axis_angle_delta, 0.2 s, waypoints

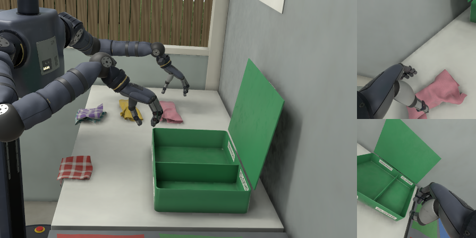R 538 -151 292, 16 6 -98, 93 33 17, 26, tips 15 26 124, 21 67 125, 4 67 125, -12 67 122, -28 69 109. L 427 607 119, -5 -2 -100, -94 -34 5, 90, tips 15 6 125, 21 -99 126, 4 -99 126, -12 -99 121, -28 -99 105. Base. Camera 917 -1326 832, -21 89 -39, 96 26 8

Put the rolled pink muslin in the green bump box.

right position: 0.0 0.0 0.0; gripper: 2.5; thumb: 0.0 0.0 0.0; index: 0.0 0.0 0.0; middle: 0.0 -0.1 0.0; ring: 0.0 0.0 0.0; little: 0.0 0.0 0.0
left position: -1.1 1.0 -2.1; rotation: -0.22 0.98 0.00 1.6; gripper: 8.9; thumb: 0.0 0.0 0.0; index: 0.0 0.1 0.0; middle: 0.0 0.1 0.0; little: 0.0 0.0 0.1
base: 0.0 0.0 0.0
